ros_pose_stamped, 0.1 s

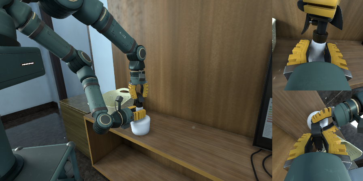R 525 281 192, 0 -1 -100, -96 -26 0, 20. L 522 278 113, 82 57 -5, 57 -82 0, 37. Camera 462 -367 411, 8 96 -28, 99 -10 -6
right_pose: {position: {x: 0.5249, y: 0.2808, z: 0.1924}, orientation: {x: 0.795, y: -0.607, z: 0.006, w: 0.004}}
right_gripper: {position: 0.0198}
left_pose: {position: {x: 0.5218, y: 0.2782, z: 0.1125}, orientation: {x: -0.692, y: -0.216, z: -0.657, w: 0.206}}
left_gripper: {position: 0.0365}

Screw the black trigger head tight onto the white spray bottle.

right_pose: {position: {x: 0.5243, y: 0.2803, z: 0.1885}, orientation: {x: 0.792, y: -0.611, z: 0.005, w: 0.005}}
right_gripper: {position: 0.0028}
left_pose: {position: {x: 0.5219, y: 0.2784, z: 0.1121}, orientation: {x: -0.691, y: -0.221, z: -0.656, w: 0.209}}
left_gripper: {position: 0.0044}
